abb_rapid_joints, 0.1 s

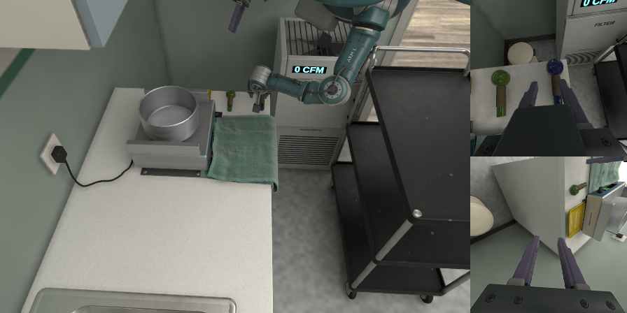R joints 50 57 -63 93 -87 47 -138, 416 -157 1058, 34 58 -74, 21 72 66, 33. L joints 18 38 -34 92 73 -73 -69, 304 119 955, 0 -57 -82, -100 2 -1, 40. Torso joints 732. Camera 338 1072 1796, 4 -62 -79, -100 -5 0
T_ROB_R: MoveAbsJ [49.9,56.7,-63.4,93.2,-86.8,47.2,-138.3], vmax, fine, tool0;
T_ROB_R: g_MoveTo 33.4;
T_ROB_L: MoveAbsJ [17.8,38.1,-33.7,92.4,73.1,-72.7,-69.2], vmax, fine, tool0;
T_ROB_L: g_MoveTo 39.6;
Set_torso [731.8];

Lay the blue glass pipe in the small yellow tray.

T_ROB_L: MoveAbsJ [14.9,37.8,-34.3,93.0,71.7,-70.2,-69.6], vmax, fine, tool0;
